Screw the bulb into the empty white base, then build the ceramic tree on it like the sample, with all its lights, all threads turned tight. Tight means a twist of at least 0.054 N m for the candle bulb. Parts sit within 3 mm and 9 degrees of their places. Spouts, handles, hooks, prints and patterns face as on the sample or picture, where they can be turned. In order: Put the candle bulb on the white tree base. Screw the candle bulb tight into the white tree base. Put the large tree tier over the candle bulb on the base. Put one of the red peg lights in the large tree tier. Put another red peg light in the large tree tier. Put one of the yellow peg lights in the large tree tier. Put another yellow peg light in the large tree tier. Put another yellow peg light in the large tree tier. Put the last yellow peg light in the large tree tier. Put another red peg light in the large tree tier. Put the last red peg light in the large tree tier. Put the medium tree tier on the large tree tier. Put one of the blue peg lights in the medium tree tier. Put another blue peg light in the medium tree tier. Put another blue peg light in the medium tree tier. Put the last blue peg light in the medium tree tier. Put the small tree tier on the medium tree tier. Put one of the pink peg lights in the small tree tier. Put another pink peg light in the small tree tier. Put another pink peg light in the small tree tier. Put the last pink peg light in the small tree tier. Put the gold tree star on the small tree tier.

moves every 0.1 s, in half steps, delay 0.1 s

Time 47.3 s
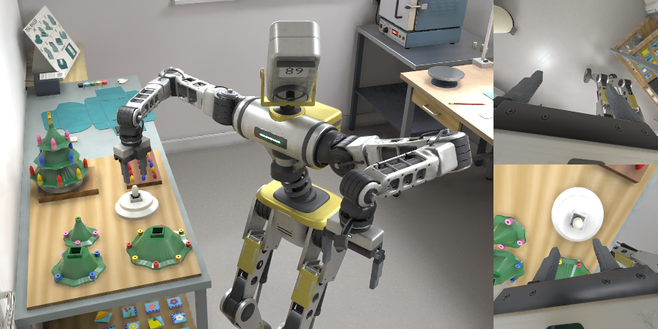C531 R414745649500600500562500578060e437691717 L558708496500600500426500567110e616657539

R540520418500462500500
R540522418500462500500
R540522416500462500500e450484414
R540522416500464500500e454484407
R538522416498464500500e462488405
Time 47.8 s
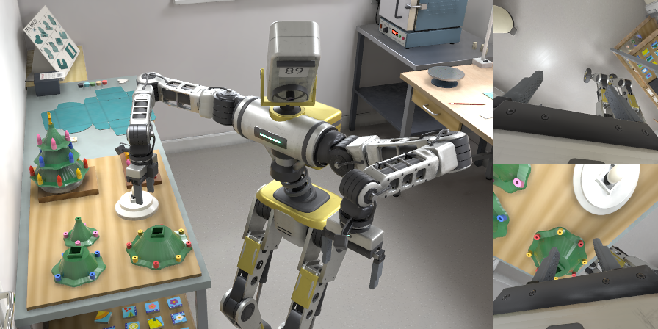C531 R425750626500600501530500595060e421688697 L558708496500600500426500567110e616657539

R538524418498462498500 Le498496504
R533524428500466500500
R528528444500474500500
R518524465498484500500
R507510486
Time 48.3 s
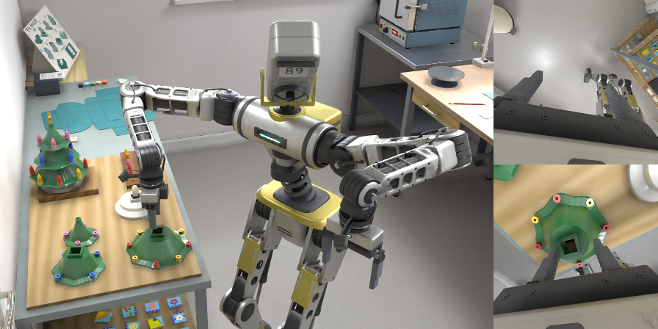C531 R435756606500600501499499600060e414686673 L558708496500600500426500567110e615656539

hold
hold
R500500500
R500508498
R502522494
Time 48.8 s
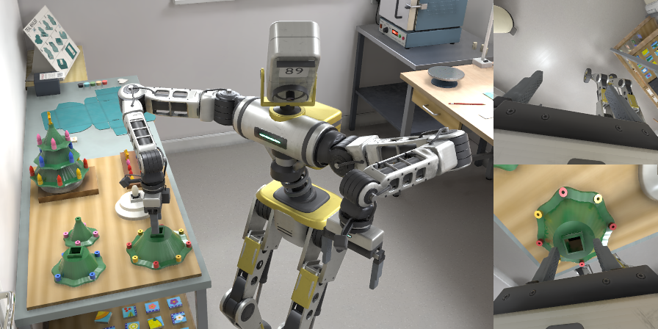C531 R436758604500600500497500600060e414686671 L558709496500600500426500567110e616656539

R502528494
R502526496
R500518500
hold
hold
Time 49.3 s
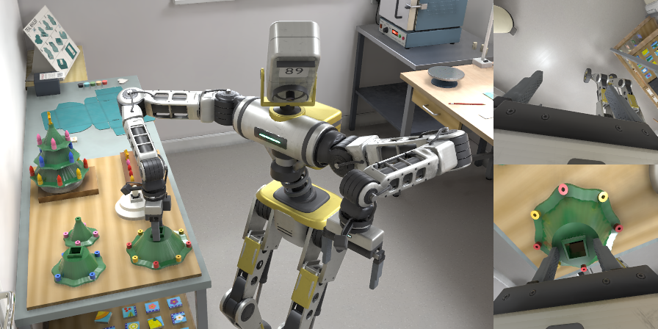C531 R436764603500600500497500600060e413689669 L558709496500600500426500567110e616656539

R500500500500500500460
R500500500500500500460
R500500500500500500460
hold
R500496500
R500476500
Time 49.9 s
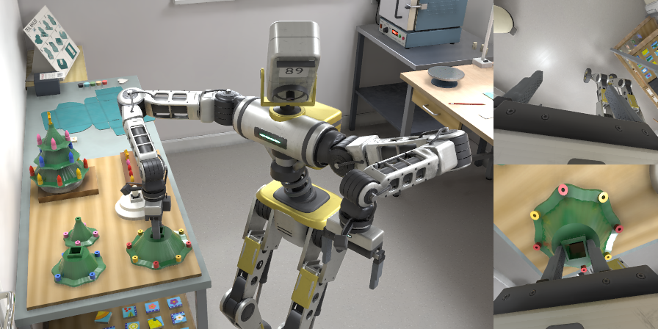C531 R436764603500600500497500600040e413689669 L558709496500600500426500567110e616656539

R500450502
R493426514500498500500
R484414531500494500500
R474424552500492500500
R467442570500490500500
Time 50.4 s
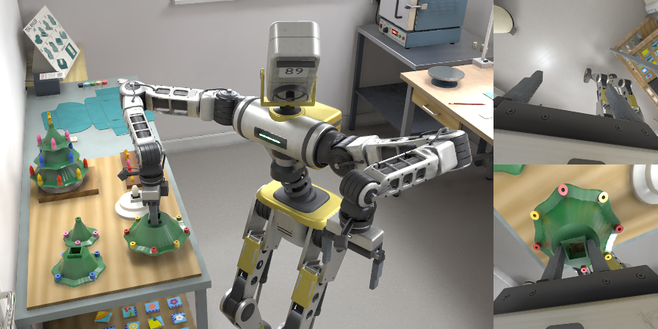C531 R434750606500600500494500600040e414684675 L558709496500600500426500567110e616656539

R463460580500490500500
R460472584500488500500
R458476585500488500500
R458478587502488500500
R460478587502488500500
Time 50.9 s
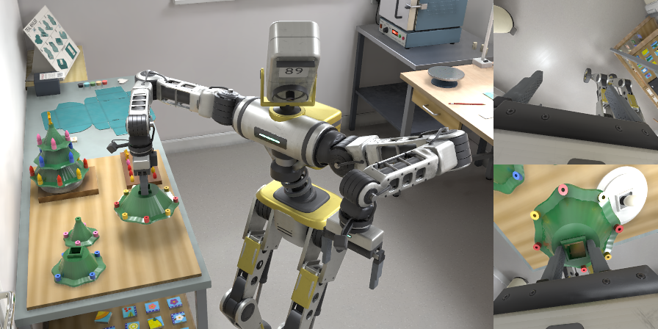C531 R424739628500600500484500599040e423686700 L558709496500600500426500567110e616656539

R458480587500488500500
R458486587500490500500
R460494584500490500500e553526550
R472510562500492500500
R481524537500494500500
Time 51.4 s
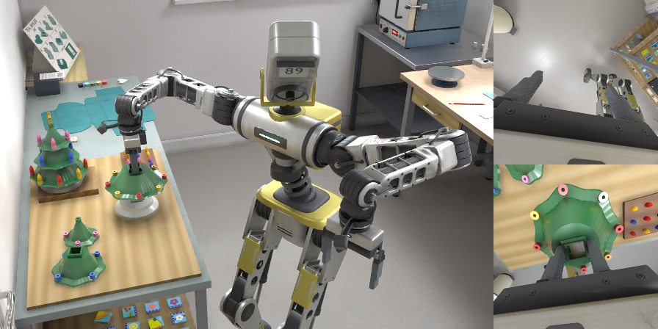C531 R413736652501600500473500596040e438692718 L558709496500600500426500567110e616657539

R491518515
R498504504
hold
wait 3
R500496498
hold
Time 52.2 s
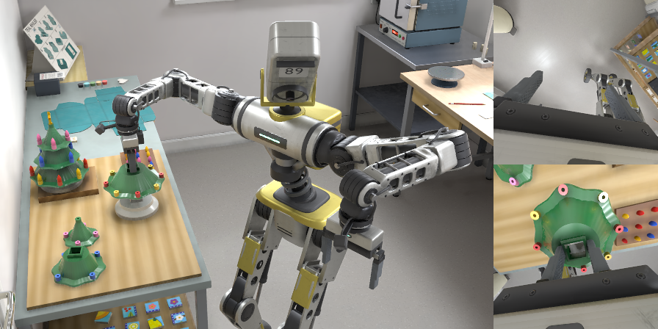C531 R410739657501600500471500596040e441694721 L558708496500600500426500567110e616657539

hold
hold
R500516500
R500534500
R502546500
R500548500500500502500
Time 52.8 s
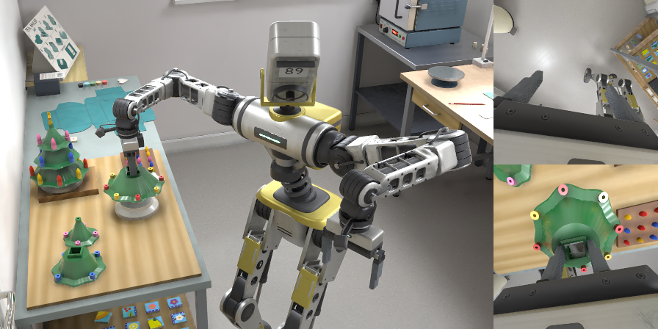C531 R410743656501600500471500596040e441694721 L558709496500600500426500567110e616657539

R502538500
R502524500
R500518500
R500516500
hold
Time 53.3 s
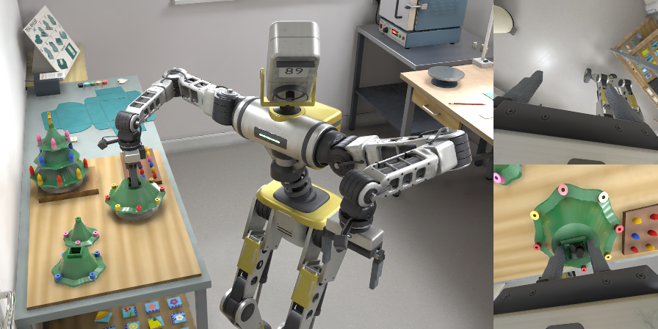C531 R410753657500600500471500596040e441693722 L558708496500600500426500567110e615656539

hold
hold
R500500500500502500510
hold
hold
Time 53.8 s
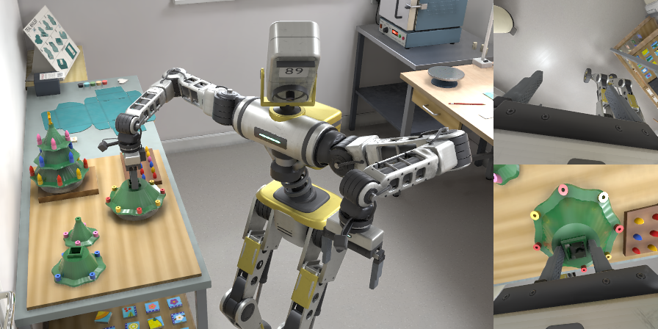C531 R410755657500600500472500596050e441693721 L558708496500600500426500567110e615656539

hold
R500488500
R500464502e504506502
R507452520e523514518
R514460555e552520536
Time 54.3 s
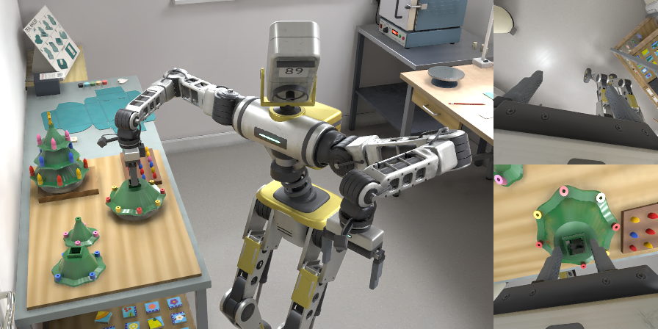C531 R410750657500600500472500596050e442693722 L558709496500600500426500567110e616656539

R519486579500500500471e573522543
R522516590e587522544
R522538592500502500500e592518538
R522544592e592510532
R522548588502502500500e587510524
